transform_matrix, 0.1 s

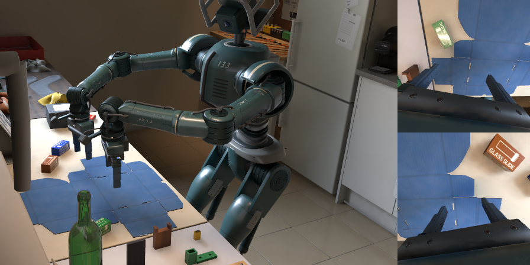R 540 -161 850, -4 6 -100, 16 -98 -6, 80. L 542 154 919, -4 -8 -100, -16 -98 9, 110. Base. Camera 989 1399 1602, -47 -80 -38, -87 48 6
right matrix: 0.986 0.162 -0.043 0.540 0.164 -0.985 0.057 -0.161 -0.033 -0.063 -0.997 0.850; gripper: 0.080
left matrix: 0.987 -0.158 -0.042 0.542 -0.161 -0.983 -0.083 0.154 -0.028 0.089 -0.996 0.919; gripper: 0.110
base: 0.000 0.000 0.000

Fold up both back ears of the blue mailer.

left matrix: 0.985 -0.170 -0.032 0.544 -0.172 -0.983 -0.061 0.153 -0.021 0.065 -0.998 0.919
